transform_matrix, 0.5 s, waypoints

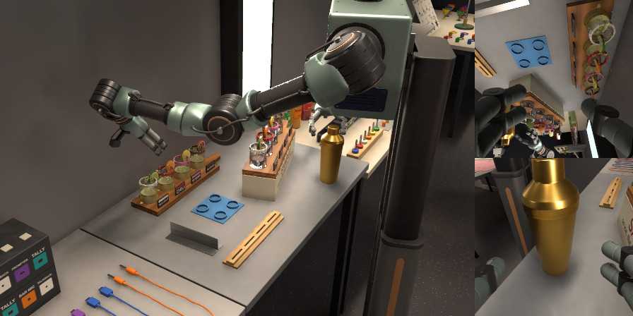R 117 -488 147, -14 90 -42, 99 15 0, 91, tips 0 -55 145, 12 53 147, -12 53 147. L 602 25 301, -24 -54 -81, 84 -53 10, 52, tips 0 35 146, 12 -34 147, -12 -34 146. Base. Camera 102 1249 970, 18 -86 -48, -98 -20 0
right matrix: -0.059 0.988 -0.140 0.117 0.412 0.152 0.898 -0.488 0.909 -0.005 -0.416 0.147; gripper: 0.091; thumb: 0.000 -0.055 0.145; index: 0.012 0.053 0.147; middle: -0.012 0.053 0.147
left matrix: 0.480 0.845 -0.237 0.602 0.658 -0.525 -0.540 0.025 -0.580 0.103 -0.808 0.301; gripper: 0.052; thumb: 0.000 0.035 0.146; index: 0.012 -0.034 0.147; middle: -0.012 -0.034 0.146
base: 0.000 0.000 0.000

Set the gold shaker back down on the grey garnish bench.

done
